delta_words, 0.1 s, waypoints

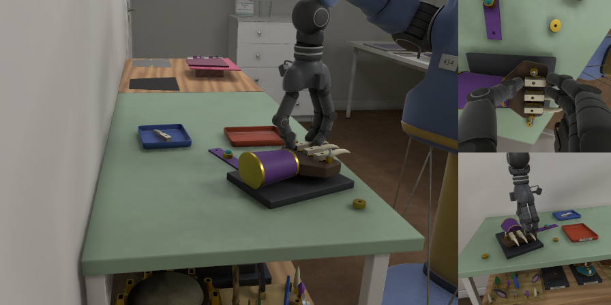R 174 319 976, 3 100 2, 86 -3 50, 43, tips 0 -34 177, 15 32 178, -15 32 178. Camera 1225, 1 34 94, 100 -3 0

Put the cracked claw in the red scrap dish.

R down 3 tipaway 0 open 1t500501500i500499500m500500500
